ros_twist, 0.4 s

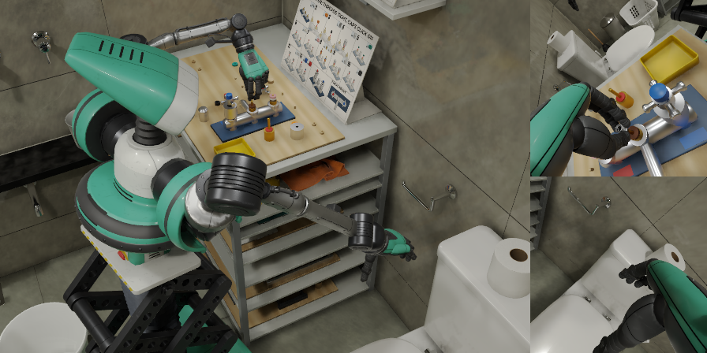R 361 -468 933, 0 0 -100, 100 0 0, 96, tips 15 -12 123, 21 106 124, 4 106 125, -13 107 122, -28 104 102. L 546 256 954, 0 0 -100, 21 98 0, 3, tips 16 -38 124, 24 -55 126, 7 -57 126, -10 -41 59, -21 -40 53. Base. Camera -407 -1041 2045, 45 59 -67, 77 -63 -4

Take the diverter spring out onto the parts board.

right_twist: {linear: {x: 0.000, y: 0.000, z: 0.000}, angular: {x: 0.00, y: 0.00, z: 0.00}}
right_gripper: {position: 0.096}
right_thumb: {thumb_x: 0.000, thumb_y: 0.000, thumb_z: 0.000}
right_index: {index_x: 0.000, index_y: 0.000, index_z: 0.000}
right_middle: {middle_x: 0.000, middle_y: 0.000, middle_z: 0.000}
right_ring: {ring_x: 0.000, ring_y: 0.000, ring_z: 0.000}
right_little: {little_x: 0.000, little_y: 0.000, little_z: 0.000}
left_twist: {linear: {x: -0.056, y: 0.118, z: 0.120}, angular: {x: 0.00, y: 0.00, z: 0.00}}
left_gripper: {position: 0.000}
left_thumb: {thumb_x: -0.002, thumb_y: 0.008, thumb_z: 0.004}
left_index: {index_x: 0.001, index_y: -0.002, index_z: -0.001}
left_middle: {middle_x: 0.002, middle_y: -0.004, middle_z: 0.002}
left_ring: {ring_x: -0.002, ring_y: -0.002, ring_z: -0.001}
left_little: {little_x: 0.000, little_y: -0.001, little_z: -0.003}
cmd_vel: {linear: {x: 0.000, y: 0.000}, angular: {z: 0.000}}
